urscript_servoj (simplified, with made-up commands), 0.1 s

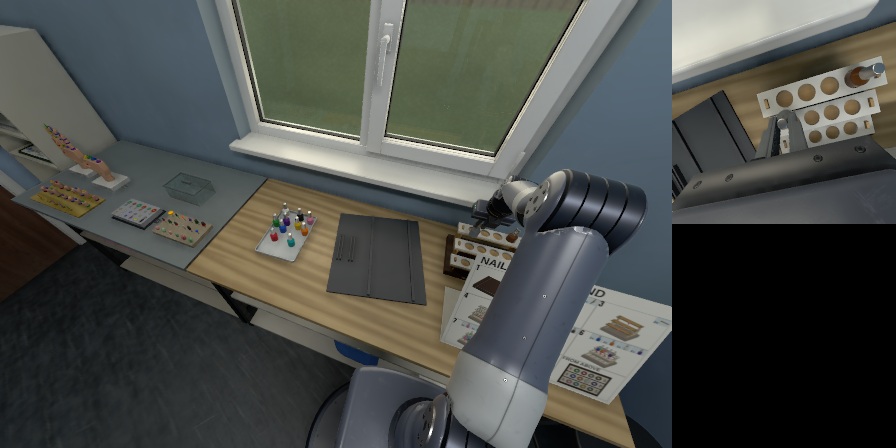R joints 11 55 62 5 43 -12, 693 -109 187, 34 0 -94, -3 -100 -1, 14. Torso joints 547. Base. Camera 16 179 810, 63 22 -75, 32 -95 0
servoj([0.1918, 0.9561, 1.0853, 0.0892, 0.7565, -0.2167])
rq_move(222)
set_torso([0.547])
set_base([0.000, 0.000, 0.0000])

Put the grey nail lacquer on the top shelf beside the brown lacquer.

servoj([0.2669, 1.0227, 0.9467, 0.1135, 0.8321, -0.2986])
rq_move(234)
set_base([0.000, 0.000, 0.0001])
